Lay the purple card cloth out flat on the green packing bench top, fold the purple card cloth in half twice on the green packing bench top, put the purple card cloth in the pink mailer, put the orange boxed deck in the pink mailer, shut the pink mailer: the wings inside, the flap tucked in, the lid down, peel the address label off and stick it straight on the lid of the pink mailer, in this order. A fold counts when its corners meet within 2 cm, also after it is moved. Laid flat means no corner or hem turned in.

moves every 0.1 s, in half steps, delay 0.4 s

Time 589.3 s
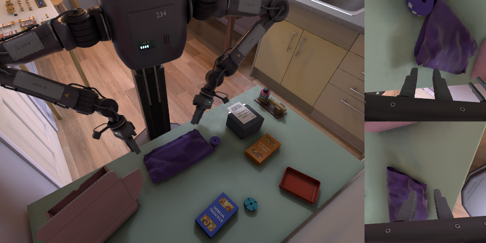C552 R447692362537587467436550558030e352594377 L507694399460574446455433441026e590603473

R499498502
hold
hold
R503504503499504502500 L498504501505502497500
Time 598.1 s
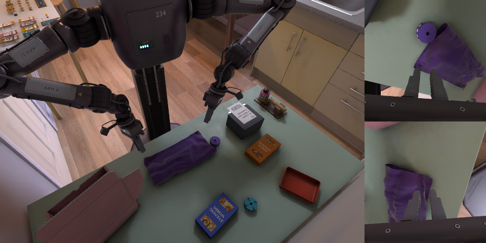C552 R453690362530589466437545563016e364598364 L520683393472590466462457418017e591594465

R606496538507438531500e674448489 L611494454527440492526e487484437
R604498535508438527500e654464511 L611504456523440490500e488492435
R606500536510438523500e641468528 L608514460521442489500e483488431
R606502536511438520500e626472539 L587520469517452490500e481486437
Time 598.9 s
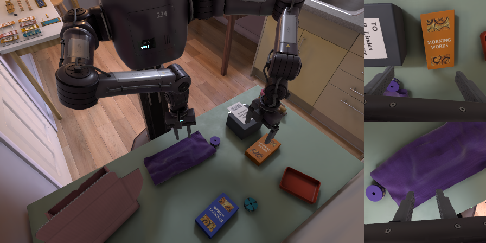C552 R498686375507599489401505486038e435588349 L571676371495600495549498413107e588586444

R507498504502494501500 L496498501
hold
hold
hold
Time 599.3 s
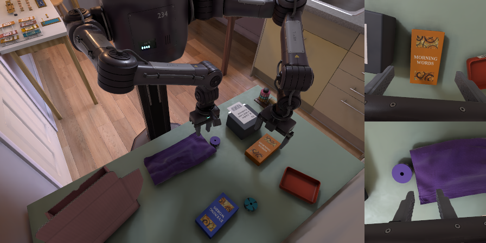C552 R515686381498600497412497453038e455587359 L579680368499600500563501422107e586586438

hold
hold
R496500501 L496498501
hold
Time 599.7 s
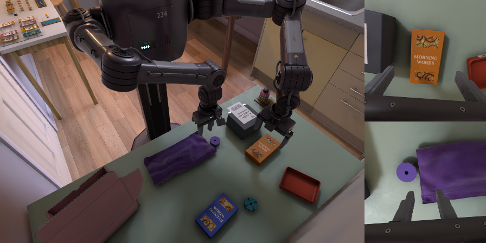C552 R518686382497600498414497448038e456587360 L579680368500600500562500422107e586586438

hold
hold
R494514507
R491532512
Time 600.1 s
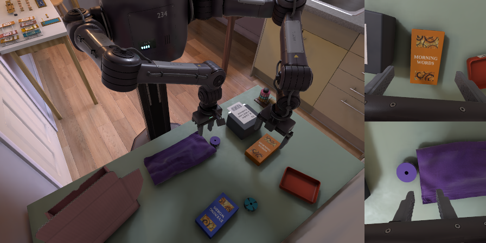C552 R517687382497600498414497449038e456587360 L579680368500600500562500422107e586586438

R488556513
R488574513
R492562508
R495538503
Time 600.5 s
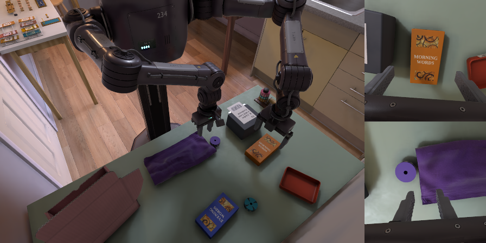C552 R517688382497600498414497449038e456588360 L579680368500600500562500422107e586586438

R497520503
R497512503500500500494
R498506499
R498506499500500500488 L498498501
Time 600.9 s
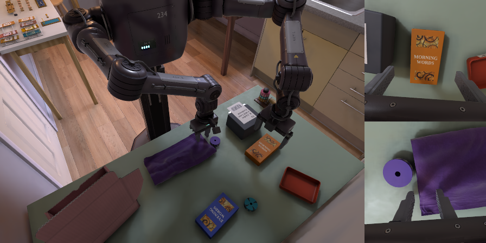C552 R515703384497600498414497449038e458596361 L579680368500600500562500422107e586586438

hold
R498506501500500500482
R499506502
R499506502501500498493
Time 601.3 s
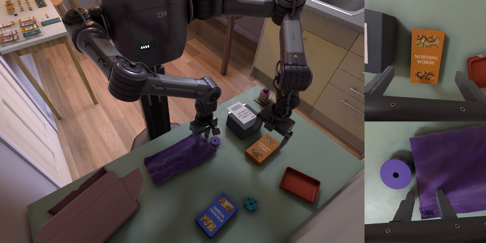C552 R515704385497600499414497448038e458598361 L579680368500600500562500422107e586586437

hold
R497508503500500500493
R497508503500500500493
R499508502501500498495
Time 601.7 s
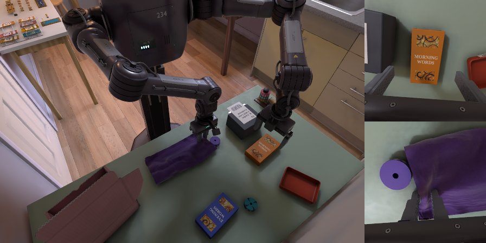C552 R515704384497600498414496448014e458598362 L579680368500600500562500422107e586586437

R499508504502500499495
hold
hold
R499508502
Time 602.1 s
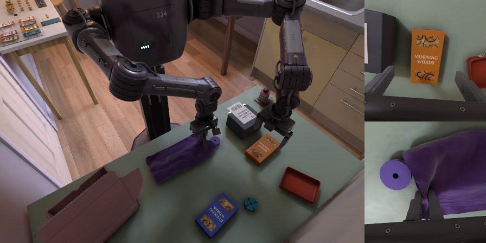C552 R515704384497600498414496448009e459598362 L579680368500600500562500422107e586586437

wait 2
R498504501
R498500501
hold
R498498501
R498496501
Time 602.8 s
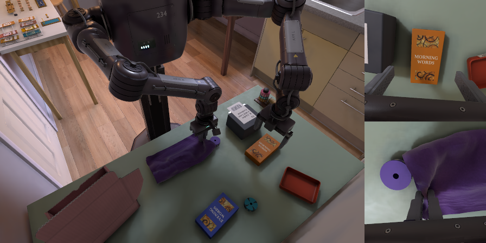C552 R515704384497600498414496448009e459598362 L579680368500600500562500422107e586586437

R498496501
hold
hold
R496486499
R492470498
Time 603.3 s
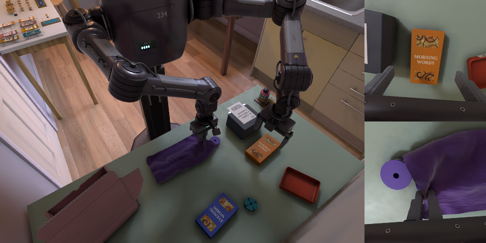C552 R515704384497600499414497448008e458598361 L579680368500600500562500422107e586586438

R483450494
R474436487e476456479
R464434480
R453440473
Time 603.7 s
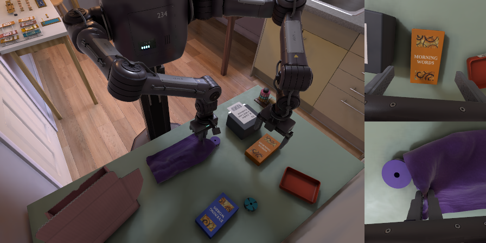C552 R515702384497600499414497448008e458597361 L579680368500600500562500422107e586586438

R446448469501500498500
R441456466501500496500
R439466464503502490500
R440476462506502483500
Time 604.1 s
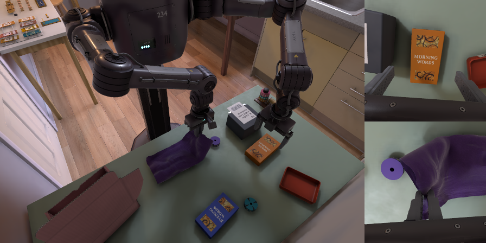C552 R509688380497600499414497448008e451588356 L579680368500600500562500422107e586585437

R438492461508502477500
R437506463507502473500
R441522466507502473500
R446536467508502475500e381530512
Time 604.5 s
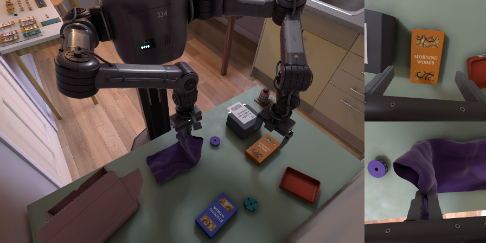C552 R497680372503600500414503449008e434581349 L579680368500600500562500422107e586585438

R450544468508502475500e391534521
R452546469507502473500e402534528
R454548469507502473500
R457544474507502475500
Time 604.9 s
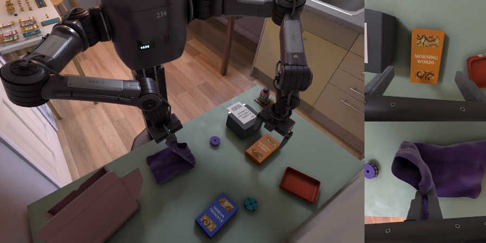C552 R485681365521598505415521451008e404584346 L578680368500600500562500422107e586585438

R468530481504502485500
R482516491502500494500
R494506498
R498500501
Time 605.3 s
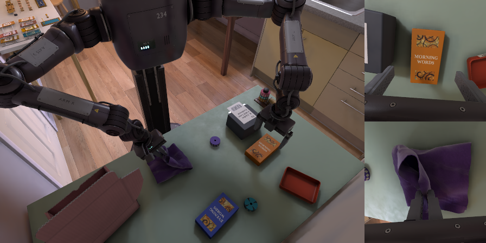C552 R474693357542590512422542454008e382592352 L578680368500600500562500422107e586586438

hold
R499498502
R498500501
R494506500502502501500
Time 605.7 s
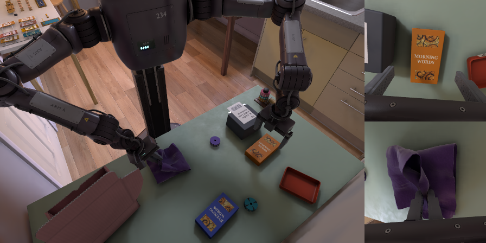C552 R470696355546588513424547455008e375594356 L578680368500600500562500422107e586586438

R487512501505502503500
R484516500505502503500
R485514500506502502522
R489506501504502501500
R496498501
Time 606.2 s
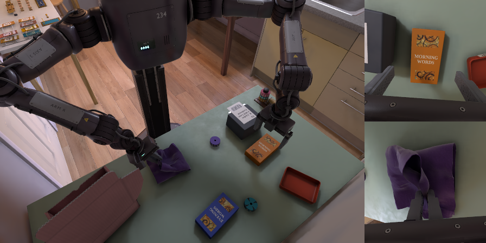C552 R470697355546588513424547456008e375595356 L578680368500600500562500422107e586586438

R499494502
R499492502
hold
R498494501
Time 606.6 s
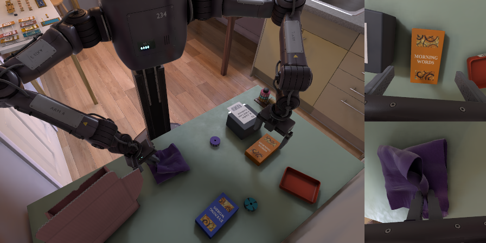C552 R467700354545588516422547459008e375595356 L578680368500600500562500422107e586586438

R494488498
R491478496
R483466494497500505500
R479458493495500513516
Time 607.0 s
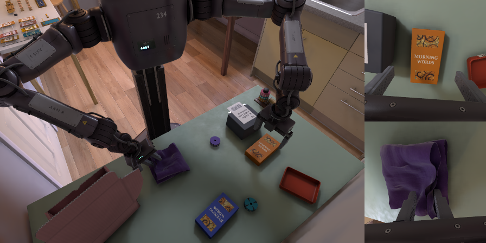C552 R467699354545588516422547459030e375595356 L578680368500600500562500422107e586586438

R485462494492498525500
R493468496489498536500e567460464
R499472496487498542500e586460456
R503476495488498538500e593466462
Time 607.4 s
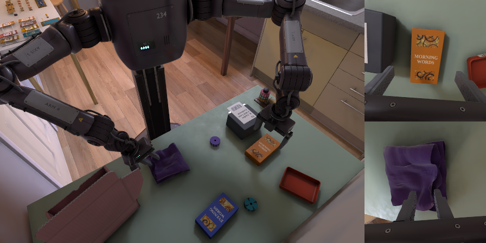C552 R465694353543589515421545458030e372593358 L578680368500600500562500422107e586586438

R503482497491498529500
R502486499493500519500
hold
hold
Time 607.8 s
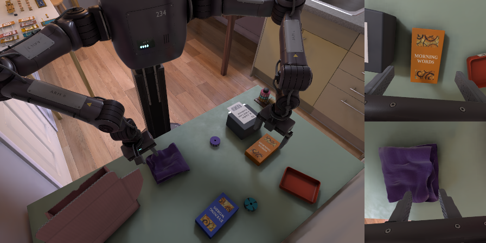C552 R463687352520598508414522455046e382585352 L578679368500600500562500422107e586585437

hold
hold
hold
hold
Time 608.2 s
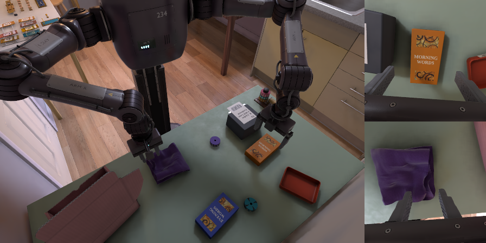C552 R464684351505600503412506454046e394581349 L579680368500600500562500422107e586585438

hold
R499500502
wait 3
R496506507505498489476
R495516511511498474500
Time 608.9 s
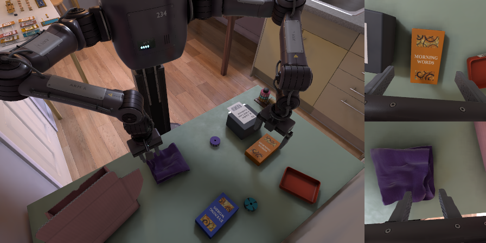C552 R463684351505600503412506454046e394581349 L579680368500600500562500422107e586585438

R492524516516498463500
R489528518518498455500
R491528518518498453500
R494526517517498457500
R498524514512500468500
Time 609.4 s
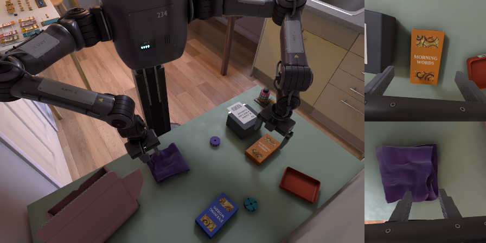C552 R463687352518598509414520453046e387584350 L579680368500600500562500422107e586585438

R505524512507500481500
R514524510
R516522508501500498500
R513518507
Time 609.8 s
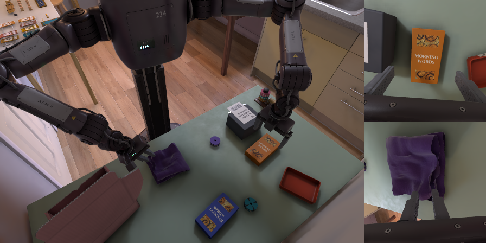C552 R462693356548585522426552457022e369592360 L578679368500600500562500422107e586585438

R509514506500500500493
hold
R501500502500500500478
hold
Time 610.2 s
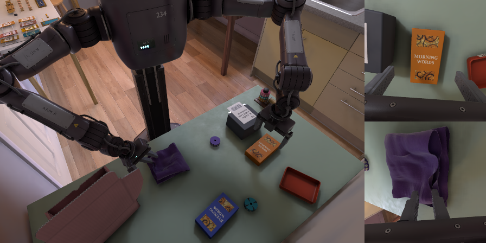C552 R465698358552582524429557458022e369596360 L579680368500600500562500422107e586585438

hold
hold
hold
hold
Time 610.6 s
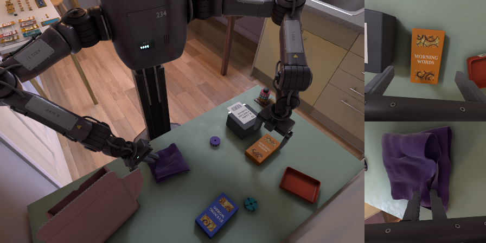C552 R466700358552582524429557458010e371597359 L578680368500600500562500422107e586585438

hold
R498500501
hold
hold
R499498502
hold
hold
hold
R499496502
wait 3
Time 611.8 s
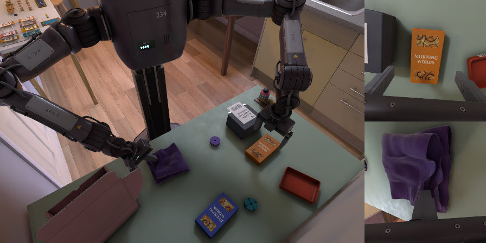C552 R465700358552582524429557458000e371597359 L578680368500600500562500422107e586585438

R500498500495500511520
R502496499490500522500e535486476
R505494497486498531500
R505494495484496537500
R506492493484498539500
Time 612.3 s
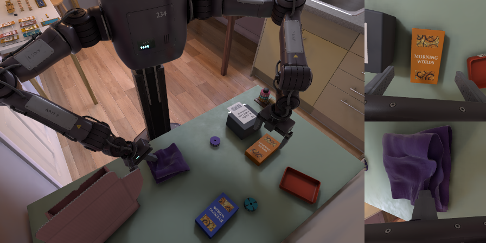C552 R465700358552582524429557458000e371597359 L578680368500600500562500422107e586585438

R504490493482498539500
R502490494483498533500e591478470
R503492497487498526500
R500500500494498515500
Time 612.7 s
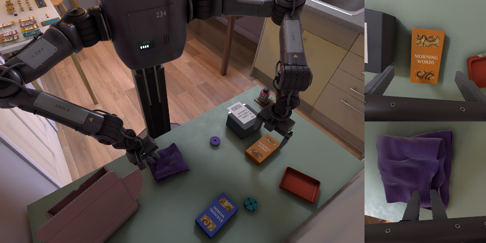C552 R466699357532593516420536453020e381593353 L578680368500600500562500422107e586585437

R498508501
R495518503
R498522501
R498518501
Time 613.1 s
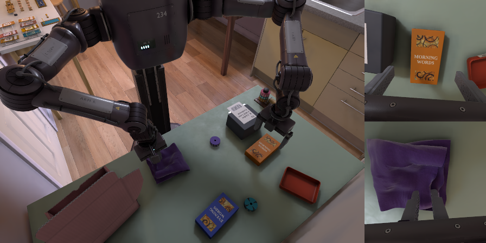C552 R467697355508600504415509449020e399589347 L579680368500600500562500422107e586586438

R499512502500500500494
R500506500
R500500500500500500490
R498498501500502500490
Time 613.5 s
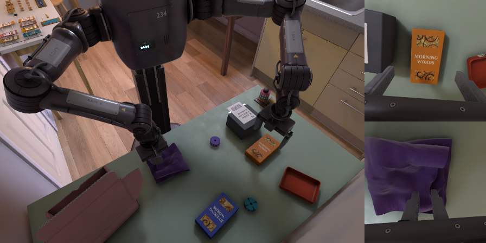C552 R467701355506600504415507448020e401591347 L578680368500600500562500422107e586585438

R497498503500500500495
R498500501500500500495
hold
hold
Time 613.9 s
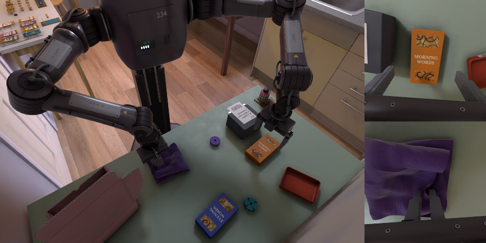C552 R467702355505600504415507448010e402592346 L579680368500600500562500422107e586585438

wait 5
R497500503
hold
hold
R498500501
hold
